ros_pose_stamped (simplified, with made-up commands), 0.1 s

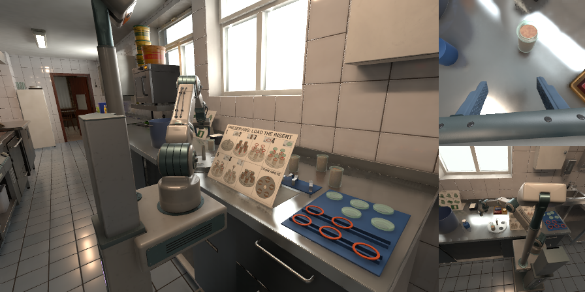R 538 566 160, 32 40 -86, 77 -63 -1, 76. Base. Camera -233 -610 429, 59 76 -25, 79 -62 -3
pose: {position: {x: 0.5378, y: 0.5660, z: 0.1599}, orientation: {x: -0.871, y: -0.412, z: -0.240, w: 0.116}}
gripper: {position: 0.0763}
base: {forward: 0.0000, left: 0.0000, turn_left: 0.000}

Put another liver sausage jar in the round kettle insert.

pose: {position: {x: 0.5952, y: 0.6038, z: 0.1585}, orientation: {x: -0.854, y: -0.390, z: -0.313, w: 0.145}}
